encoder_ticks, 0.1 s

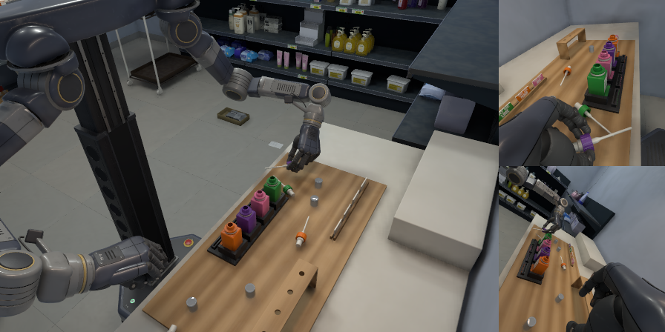R joints 80 73 -84 71 129 -81 -84, 459 -355 229, 12 32 -94, 32 88 34, 25, tips 15 19 125, 15 74 126, 6 44 74, -10 40 66, -22 39 59. L joints 61 38 -59 68 77 -91 -50, 434 251 60, -37 -29 -88, -62 78 1, 21, tips 15 -27 124, 24 -62 125, 6 -64 125, -10 -40 61, -20 -39 55. Torso joints 684. Base. Camera 859 -578 803, -45 63 -63, 84 55 -5
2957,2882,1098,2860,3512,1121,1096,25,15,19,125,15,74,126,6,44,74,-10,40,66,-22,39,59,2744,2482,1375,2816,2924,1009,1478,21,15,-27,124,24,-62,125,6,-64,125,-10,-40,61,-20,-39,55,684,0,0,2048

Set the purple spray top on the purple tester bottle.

2957,2883,1098,2861,3512,1121,1097,25,15,19,125,15,74,126,6,44,74,-10,40,65,-21,39,59,2754,2476,1358,2956,2889,1000,1513,6,17,-43,120,23,-54,123,6,-55,122,-10,-40,58,-20,-39,53,684,0,0,2048
